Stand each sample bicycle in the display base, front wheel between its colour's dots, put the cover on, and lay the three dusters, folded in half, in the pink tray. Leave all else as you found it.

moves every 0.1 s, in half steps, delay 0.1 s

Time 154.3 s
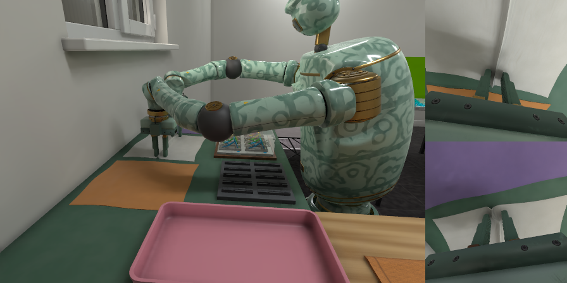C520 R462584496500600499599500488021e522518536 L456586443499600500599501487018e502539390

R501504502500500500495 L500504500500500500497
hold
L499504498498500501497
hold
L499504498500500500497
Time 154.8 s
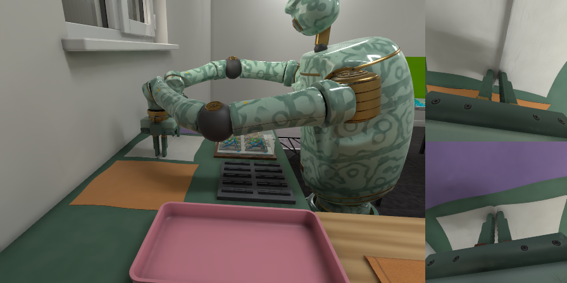C520 R462584496499600499599501488008e522518536 L456586443499600500599501487013e502539390

hold
R500504500499500498505 L500504500500500500497
hold
R503504501500500500496 L502504499
L502504499500500500503
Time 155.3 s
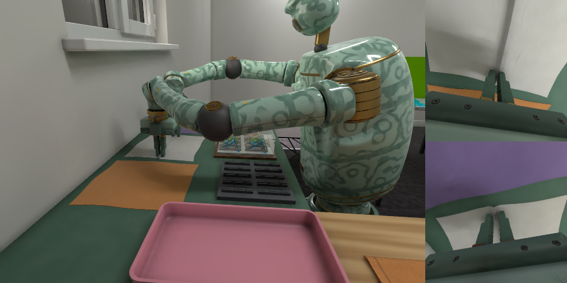C520 R462584496500600499599500488012e522518536 L455586443499600500599501487006e502539390

L502504499500500500497
R502504499500502500495 L502504499500500500497
hold
hold
hold
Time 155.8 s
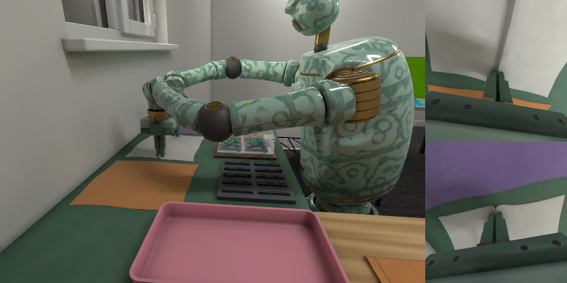C520 R462584496499600499599501488002e522518536 L455586443498600500599501487003e502539390

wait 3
R502496499 L502496499
R502486499499500498500 L502488499
R502478499 L503480501
R502474499 L503474501
R502476499 L503474501
R502476499 L502476499
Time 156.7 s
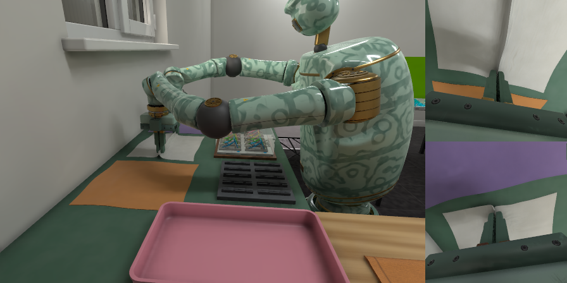C520 R462580496500600499599500488002e522515536 L456581444499600500599501487003e502536390

R501472497 L500472500
R502466499 L500466500
R502460499 L502460499
R500454500 L502456499
R500454500 L502454499
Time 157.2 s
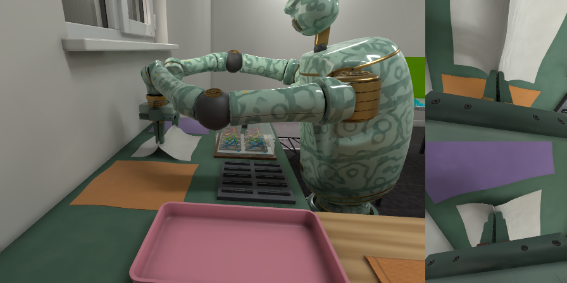C520 R462570495500600499599500488002e523510536 L455572444499600500599501487003e501530390

R500454500 L502454499
R502454499 L502454499
R502452499 L502454499
R502454499 L502454499
R502454499 L503454501
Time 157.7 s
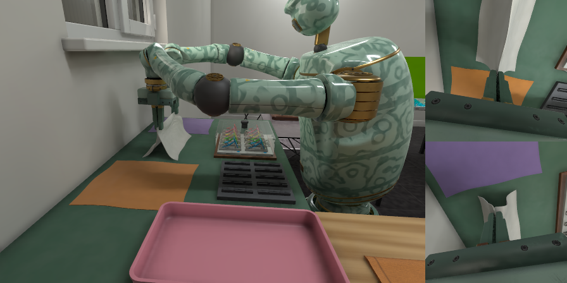C520 R462558495500600499599500488002e524503534 L455560444499600500599501487003e501521391

R500454500 L503454501
R503454501 L502452499
R502452499 L502454499
R502454499 L502454499
R502454499 L502454499498498501500
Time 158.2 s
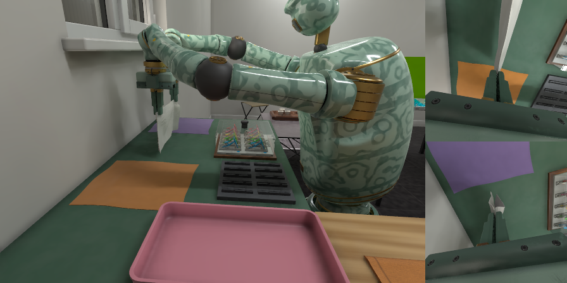C520 R462545495500600499599500488002e525497531 L455547444499600500599501487003e502513393

R502456499 L502456499
R502466499 L502464499
R500476500 L502476499
R500488500 L500488500
L500496500
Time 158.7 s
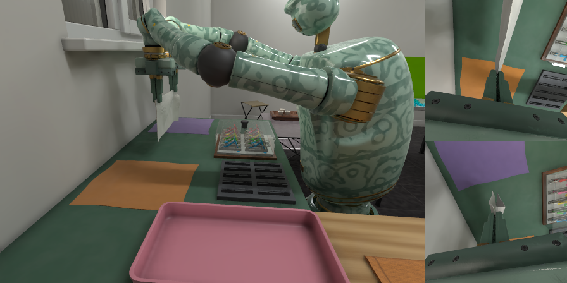C520 R462538495500600499599500488002e526493528 L455540444499600500599501488003e503507395

R503498501
hold
hold
hold
hold
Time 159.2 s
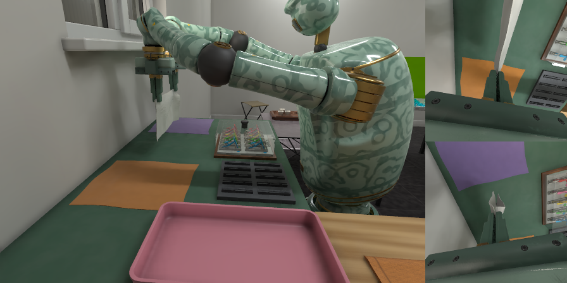C520 R462537495500600499599500488002e526493528 L455539444499600500599501488003e503507395

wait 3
B500500501
B500500507
B500500515
R501498497 B500500525
B500500534
B500500542
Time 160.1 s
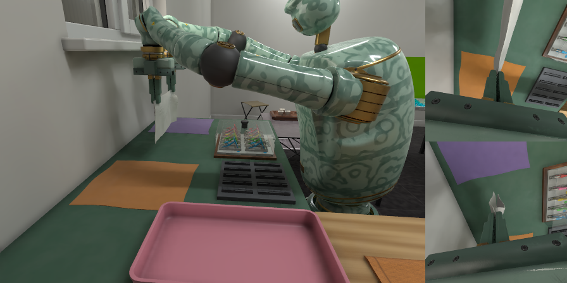C520 R460537487500600499600500494002e521493521 L456540435499600499600501493003e507507386

B500500550
B500500557
B500500563
B500500569
B500500574
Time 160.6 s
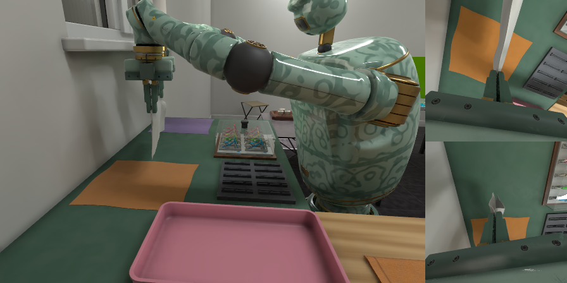C520 R455538452500600499599500514002e506493497 L462540400499600499599501514003e523507363

B500500577
B500500580
B500500581
B500500582
B500500582
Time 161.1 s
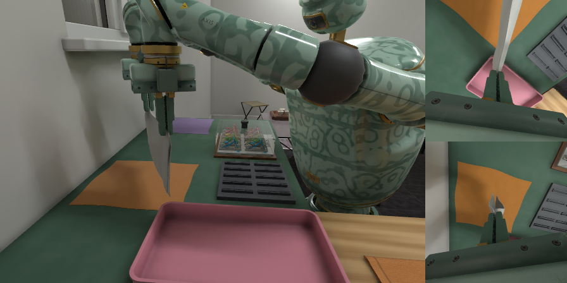C520 R460538403500600499590500543002e496493461 L482540356499600499590501543003e552507338

B500500580
B500500577
B500500573
B500500568
B500500563
